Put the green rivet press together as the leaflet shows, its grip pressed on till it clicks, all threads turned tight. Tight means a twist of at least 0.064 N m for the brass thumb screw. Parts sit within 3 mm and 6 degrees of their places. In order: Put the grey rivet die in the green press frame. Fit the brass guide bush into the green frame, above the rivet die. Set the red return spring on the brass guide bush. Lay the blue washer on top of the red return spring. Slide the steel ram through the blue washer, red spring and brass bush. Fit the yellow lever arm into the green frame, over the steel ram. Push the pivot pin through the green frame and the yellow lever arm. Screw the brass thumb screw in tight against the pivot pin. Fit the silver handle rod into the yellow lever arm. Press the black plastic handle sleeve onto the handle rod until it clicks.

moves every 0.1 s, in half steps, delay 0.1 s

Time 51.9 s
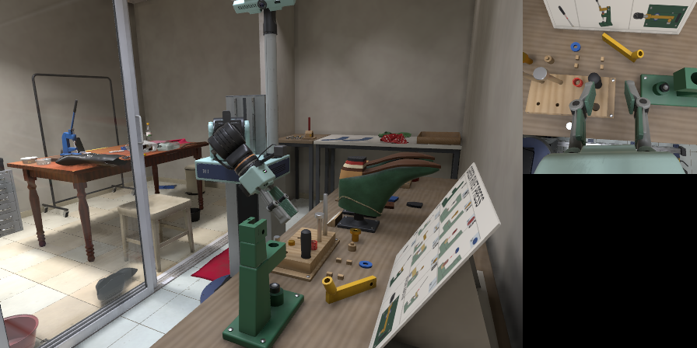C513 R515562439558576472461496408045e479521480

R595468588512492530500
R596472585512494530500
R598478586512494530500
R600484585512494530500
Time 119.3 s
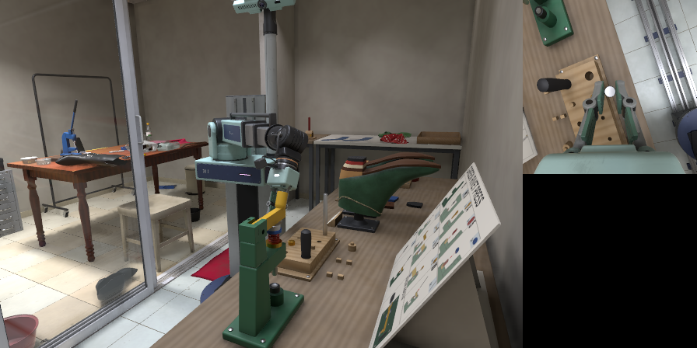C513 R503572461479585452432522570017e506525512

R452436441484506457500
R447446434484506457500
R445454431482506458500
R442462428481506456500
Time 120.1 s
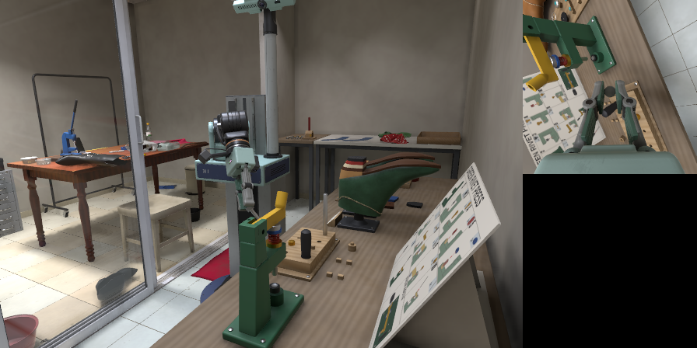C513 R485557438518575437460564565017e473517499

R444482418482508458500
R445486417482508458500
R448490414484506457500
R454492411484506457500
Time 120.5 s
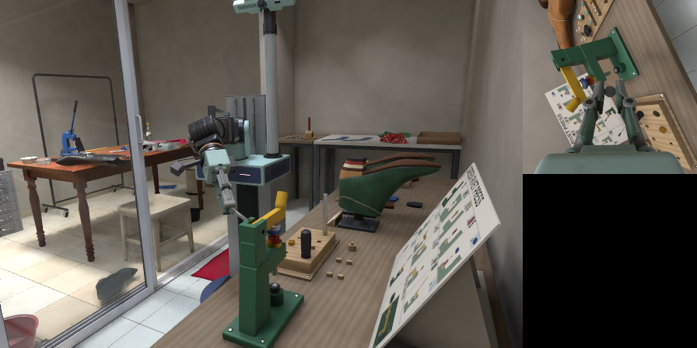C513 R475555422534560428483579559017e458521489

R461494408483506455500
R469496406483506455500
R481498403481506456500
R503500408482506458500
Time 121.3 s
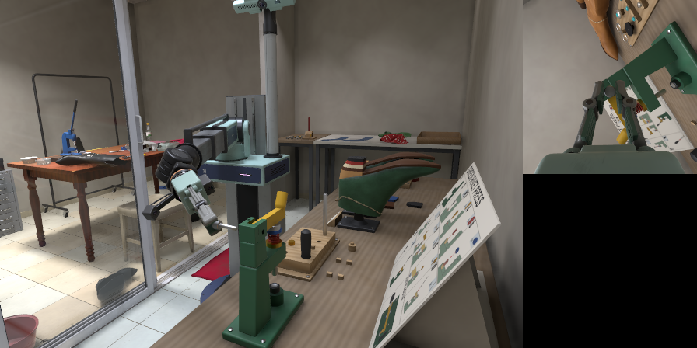C513 R474554396548530418522587545017e449536468

hold
hold
hold
R506500499
R509500496
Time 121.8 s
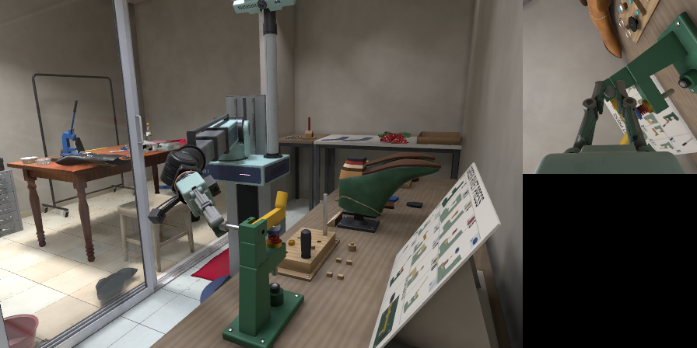C513 R476554395549529418523587544017e450536467

R514500493
R513500494
R509500496
hold
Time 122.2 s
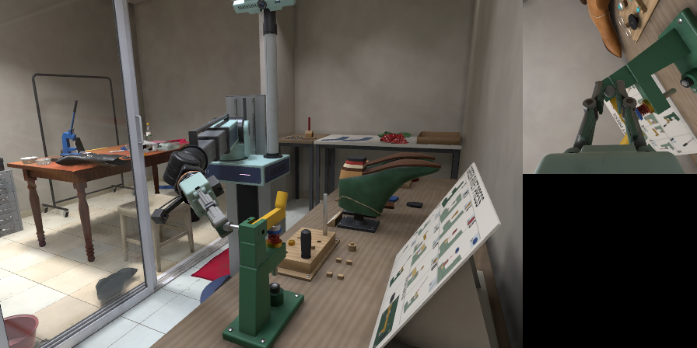C513 R478554394549529418523587544017e452536466

hold
hold
R510500493
R521500488
R530500484
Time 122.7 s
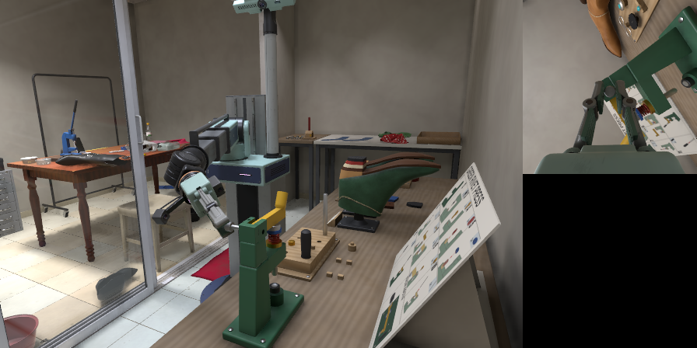C513 R479554393549529418523587544017e453536465

R530500484
R526500485
R521500488
hold
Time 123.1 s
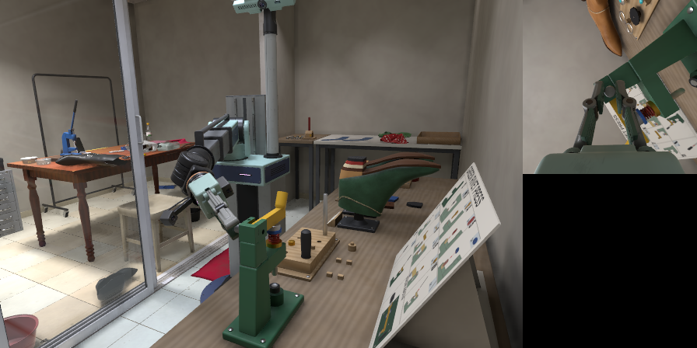C513 R484554391549529418523587544017e457536462

hold
hold
R502500499
hold
hold
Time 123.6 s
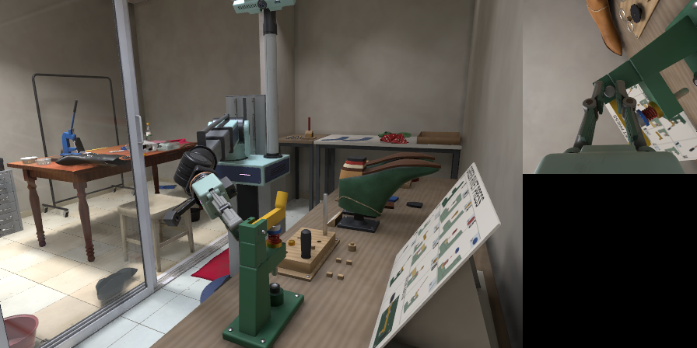C513 R485554390549529418523587544017e458536462

R500500500500500500514
hold
hold
hold
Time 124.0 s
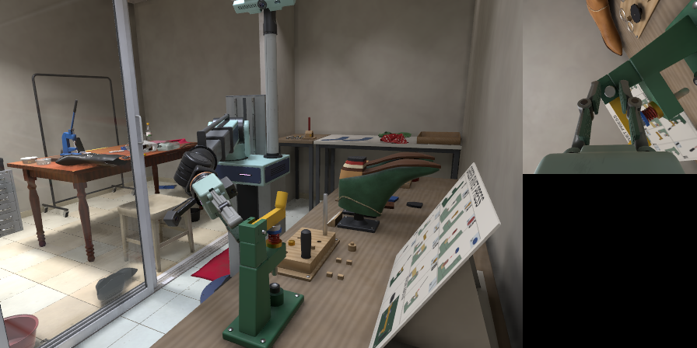C513 R485554390549529418523587544031e458536462

R495498509
R485492525
R477486549504498503500
R471480569513498509500
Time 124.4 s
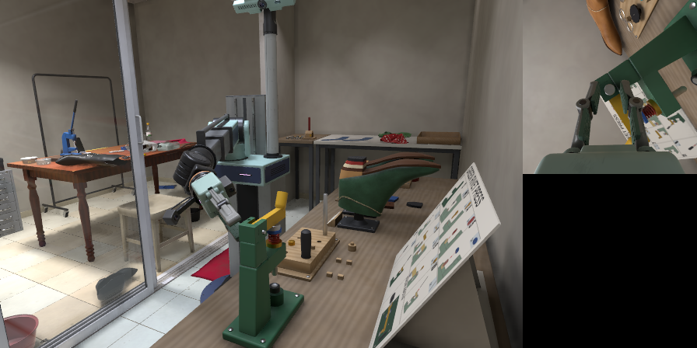C513 R483552395549530418522586545031e456535465

R479482585524496517500
R492486599533496524500
R509496604537494527500
R527502604540494528500
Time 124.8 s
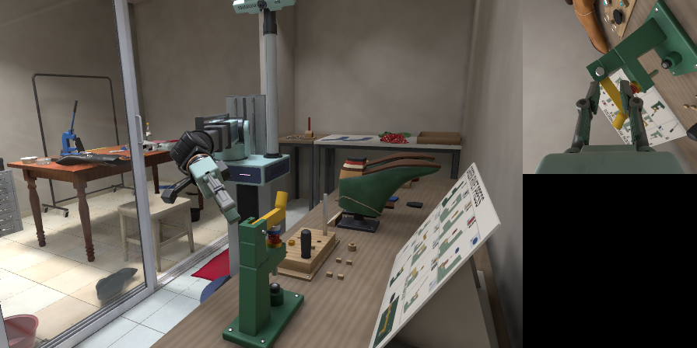C513 R482550412546551427510579561031e456524477

R539510601540494528500
R549516599541494529500
R556520595539494530500
R561524591538494529500
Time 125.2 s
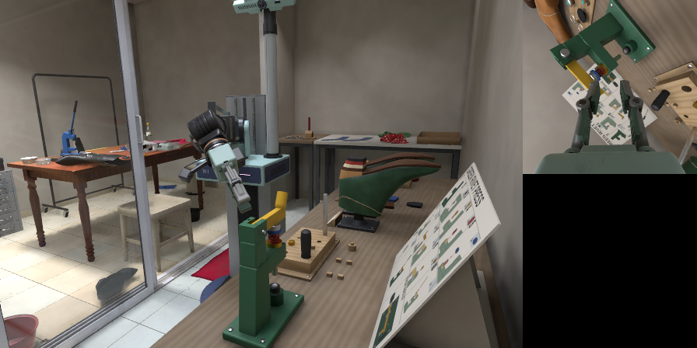C513 R489553426539571441497565576031e466515485

R563528587538494529500
R566534584540492528500
R567542581540492528500
R567546577540494528500
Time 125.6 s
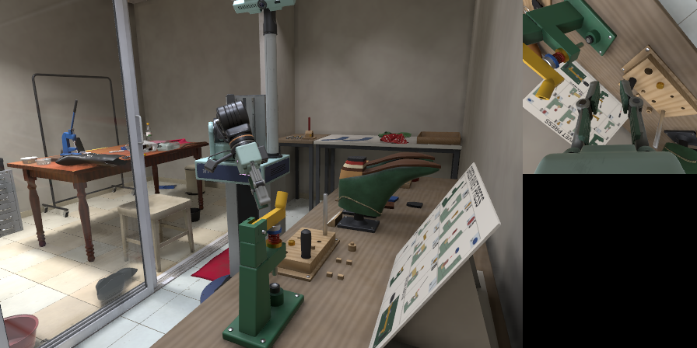C513 R501559443526589462483542589031e481512488

R566554573540494528500
R563562568540494528500
R554572558540492528500
R545580549538494529500
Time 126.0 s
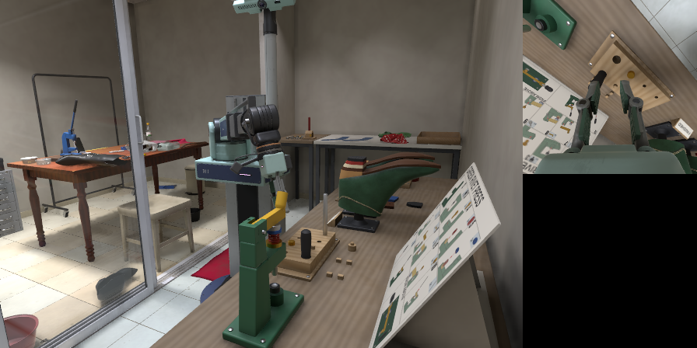C513 R511568453513597482476521595031e497515487

R534576535533494524500
R521564521526496518500
R509542509517496512500
R502522504510498506500
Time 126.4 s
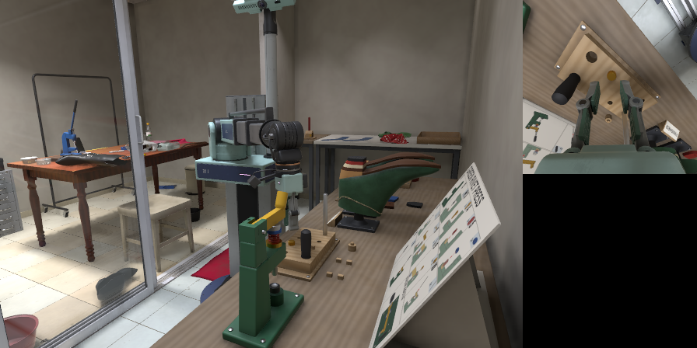C513 R515580457501600498472502596031e507524482

R501508502
hold
hold
R502520499
R504540498
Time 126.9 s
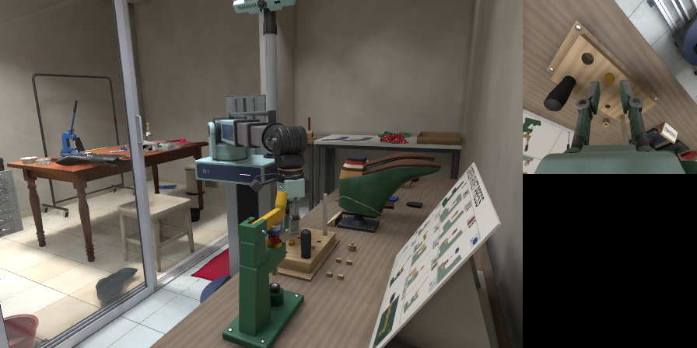C513 R515581458500600500471500596031e508525481

R504552498
R502548499
R500530500
hold
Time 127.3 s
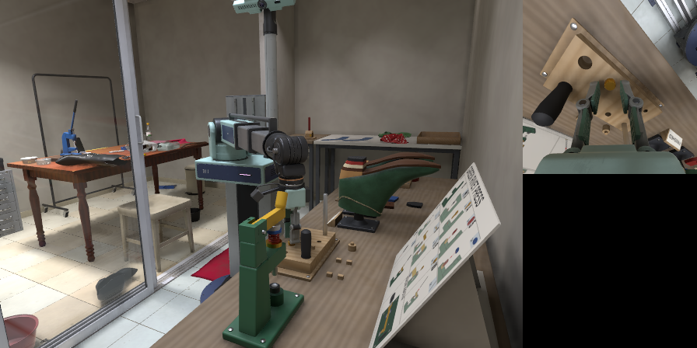C513 R516589457500600500471500596031e508532481

hold
hold
R500500500499500498469
hold
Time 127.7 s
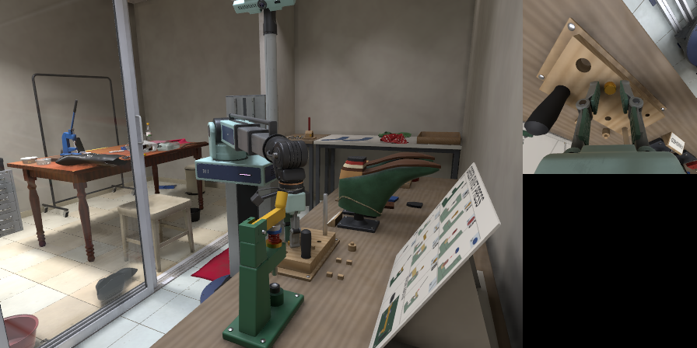C513 R516590457500600500471500596031e508532481

hold
hold
R500496500
R500482500
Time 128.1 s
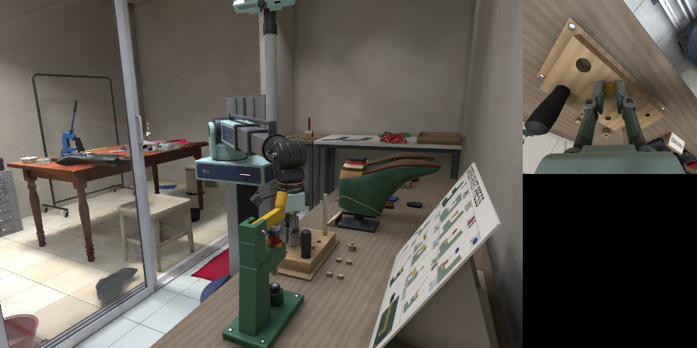C513 R516589457501600500471500596017e508532481

R500460500
R497430495500490500500
R496404486500478500500
R490386469500468500500
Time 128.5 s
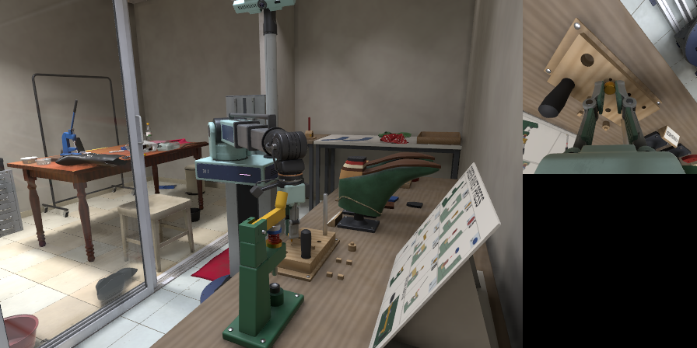C513 R515580457501600500467501594017e507524481

R485380454500464500500
R479382437501462502500
R473388424501460502500
R468396413500460500500
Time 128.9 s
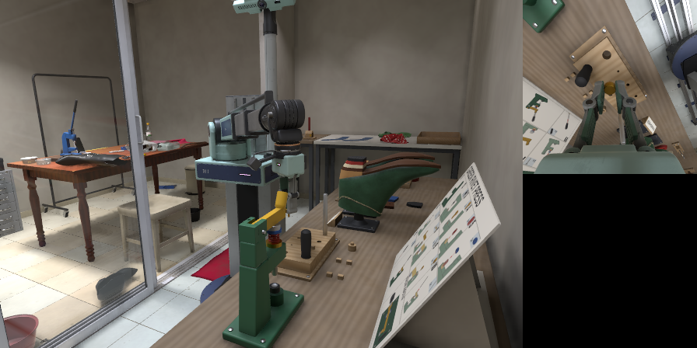C513 R512560447501600500447500585017e505506471

R466402405500460500500
R465410399500460500500
R463418394500460500500
R461426390500460500500
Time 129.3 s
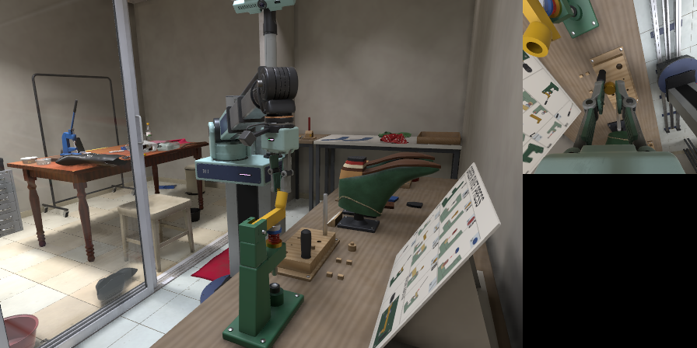C513 R506544431501600501428500570017e501492454

R459432386500462500500
R459440380498462501500
R457448377498460501500
R455462373498460501500
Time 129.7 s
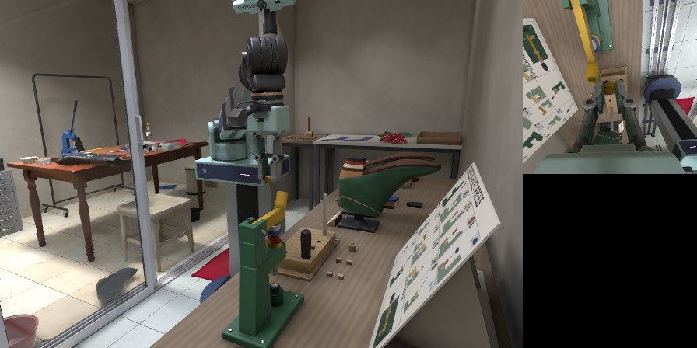C513 R499533411500600500414500552017e495482434

R456480375500460500500
R460514384500462500500
R464542402500464500500
R478556435500474500500
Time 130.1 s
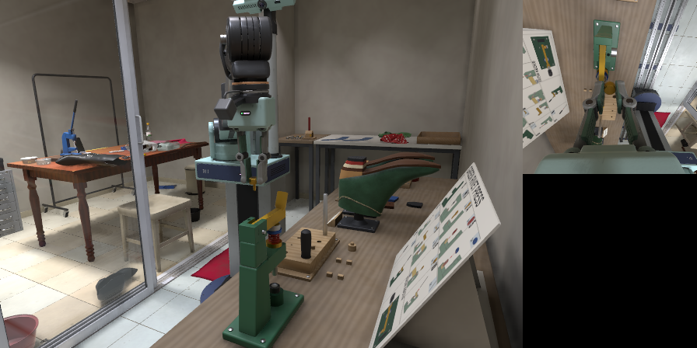C513 R492533391500600501405500531017e489482414

R489554468498484501500
R496536491
hold
hold
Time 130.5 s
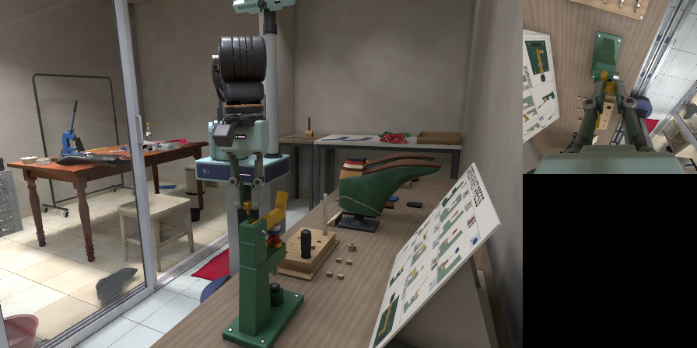C513 R491540387500600500403500524017e488488411

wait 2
R501506502
R503512501
R503518501
R502518499
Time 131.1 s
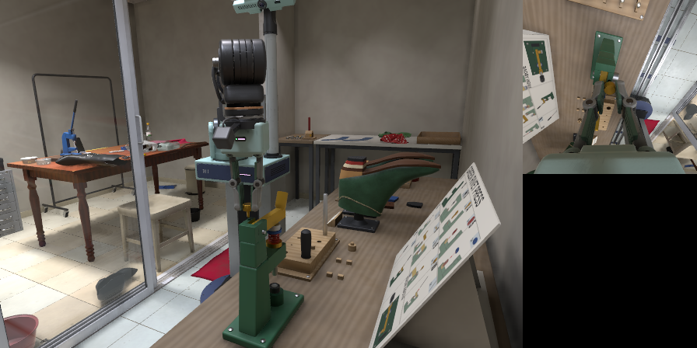C513 R491541387500600500403500524017e488489411

R500514500
hold
hold
hold
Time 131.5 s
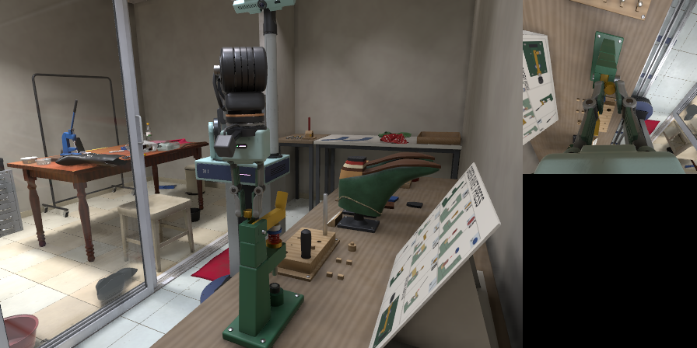C513 R491544387500600500403500524017e488491411

R500504500
R500510500
R500510500
hold
hold
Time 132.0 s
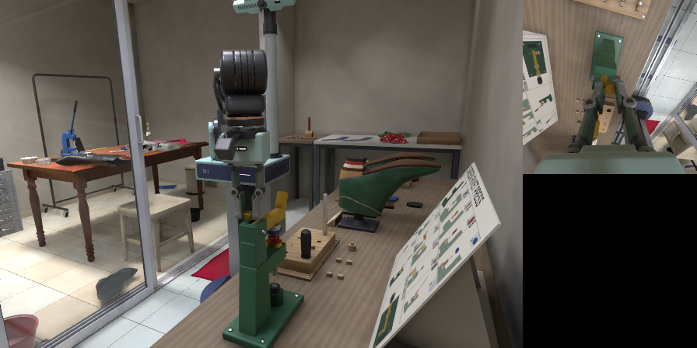C513 R491545387500600500403500524017e488492411

R500504500499544498500
R500504500499590498500
R500504500500626500500
R500504500500638500500
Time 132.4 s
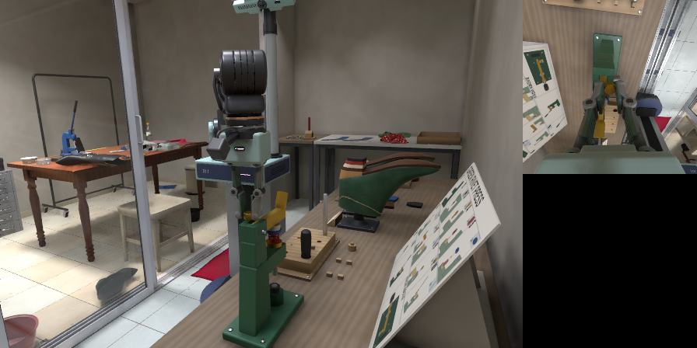C513 R491545387500600500414500551017e488492411

R500504500500640500500
R500504500500642500500
R500504500500642500500
R500504500500642500500
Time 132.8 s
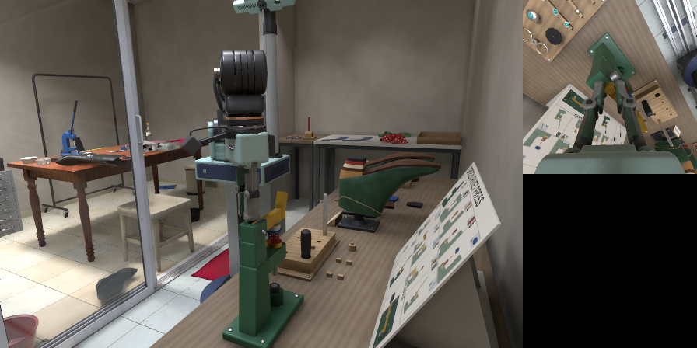C513 R491545387500600500488500599017e488492411

R500504500500642500500
R500504500500642500500
R500504500500642500500
R500504500500642500500
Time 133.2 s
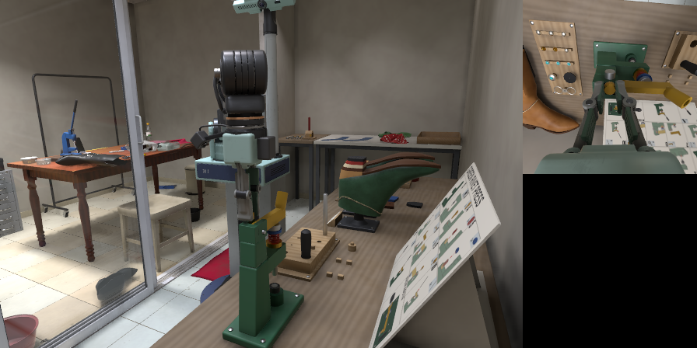C513 R491545387500600500556500583017e488492411

R500504500500642500500
R500504500500642500500
R500504500500642500500
R500504500500642500500
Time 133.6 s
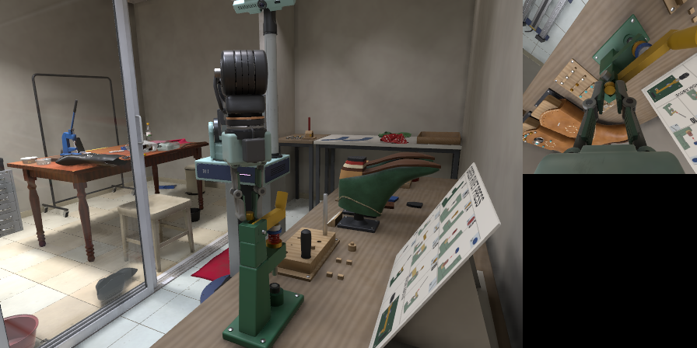C513 R491545387500600500599500515017e488492411

R500504500500642500500
R500504500500642500500
R500504500500642500500
R500504500500642500500
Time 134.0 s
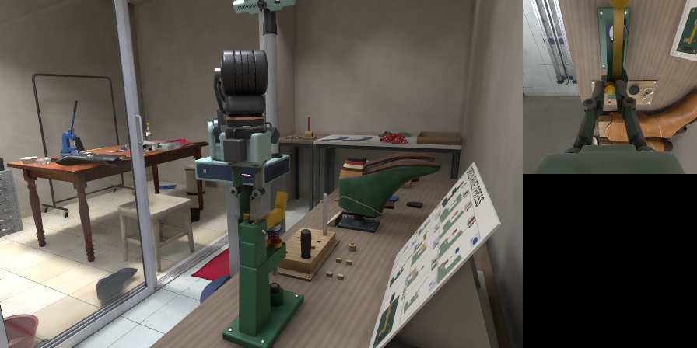C513 R491545387500600500578500438017e488492411

R500504500500642500500
R500504500500642500500
R500504500500640500500
R500504500500640500500
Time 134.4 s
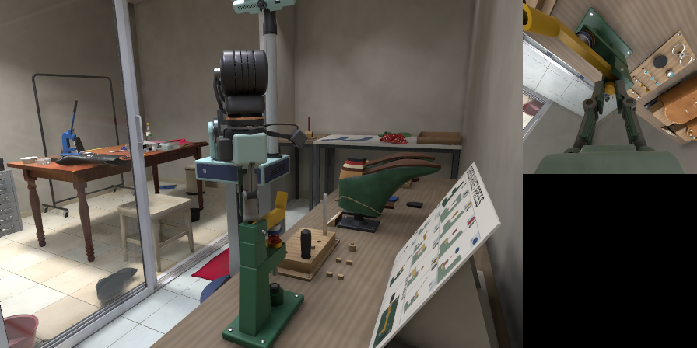C513 R491545387500600500498500400017e488492411

R500504500500642500500
R500504500500642500500
R500504500500642500500
R500504500500634500500
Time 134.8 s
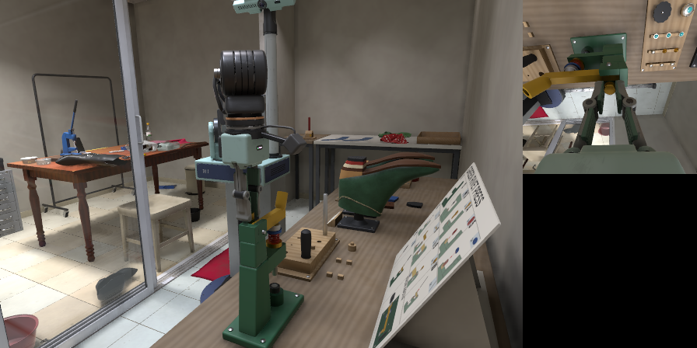C513 R491545387500600500433500426017e488492411

R500504500500596500500
R500504500500552500500
hold
R500504500502506499500
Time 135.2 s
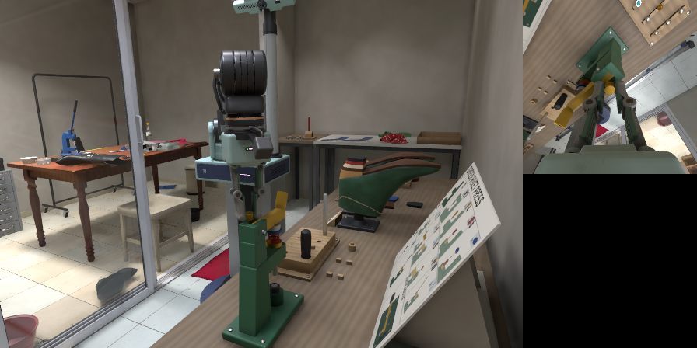C513 R491545387500600500405500469017e488492411

hold
hold
R500504500500500500500
R500504500500500500511
hold
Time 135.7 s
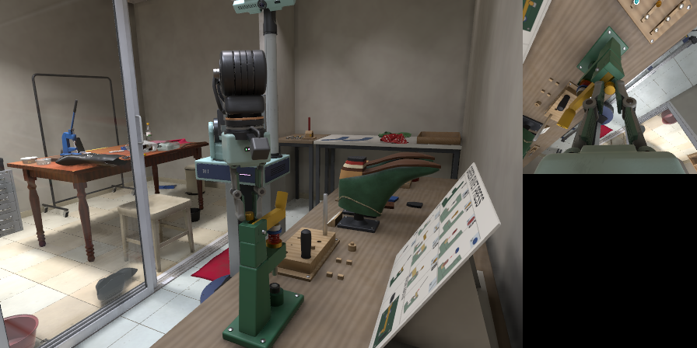C513 R491545387500600500405500470017e488492411

hold
hold
R500498500500476500500
R500500500500434500500
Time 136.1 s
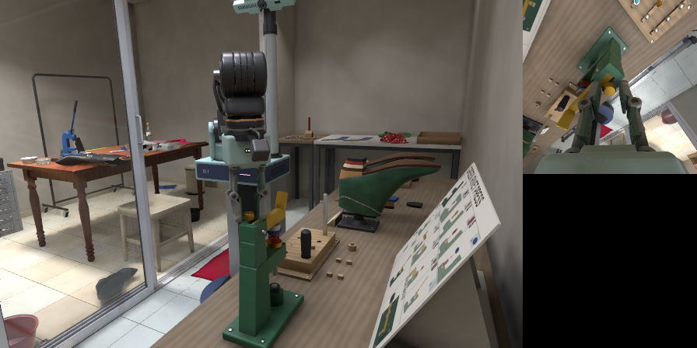C513 R491545387500600501405500470028e488492411

R500500500500396500500
R500500500500374500500
R500500500500368500500
R500500500500366500500
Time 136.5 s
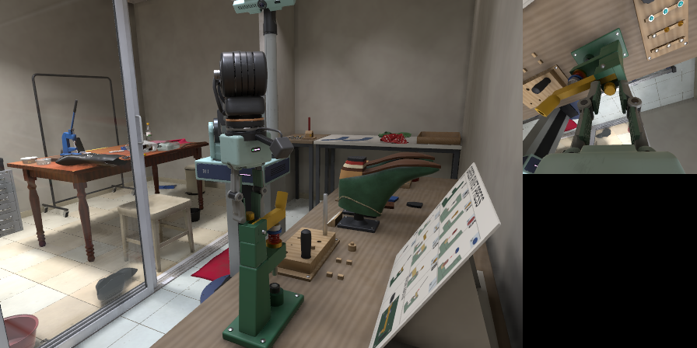C513 R491545387500600501437500422028e488492411

R500500500500366500500
R500500500500364500500
R500500500500364500500
R500500500500364500500
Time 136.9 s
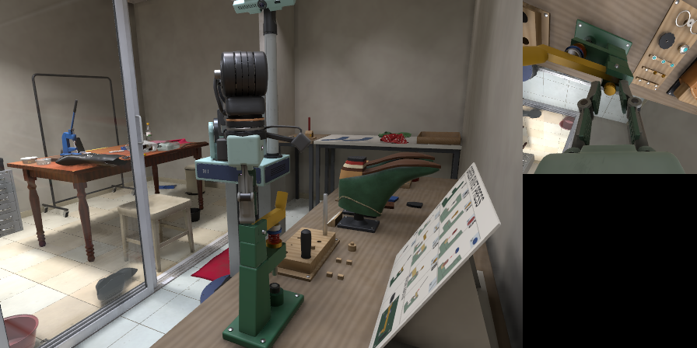C513 R491545387500600500510500401028e488492411

R500500500500366500500
R500500500500366500500
R500500500500364500500
R500500500500364500500
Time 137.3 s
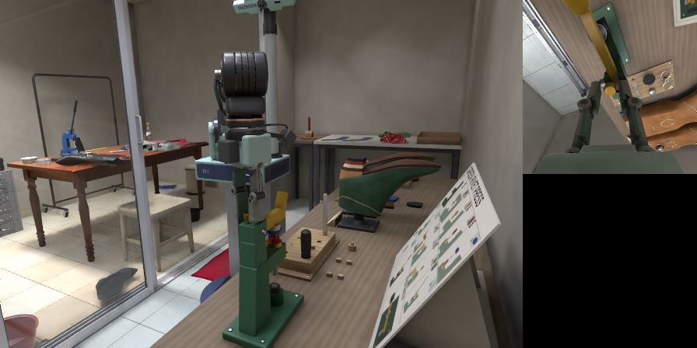C513 R491545387500600500584500445028e488492411

R500500500500364500500
R500500500500366500500
R499500498500366500500
R499500498500364500500
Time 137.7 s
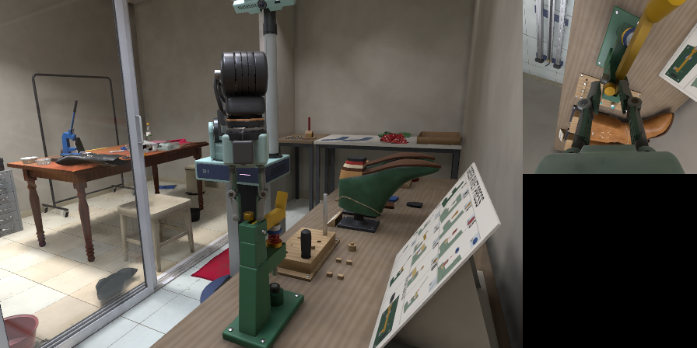C513 R491545387500600500598500521028e488492412

R500500500500364500500
R500500500500364500500
R500500500500366500500
R500500500500366500500
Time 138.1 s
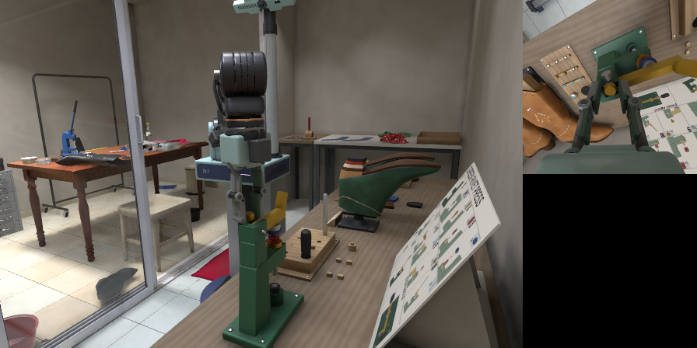C513 R491545387500600500554500584028e488492411

R500500500500364500500
R500500500500364500500
R500500500500364500500
R500500500500366500500
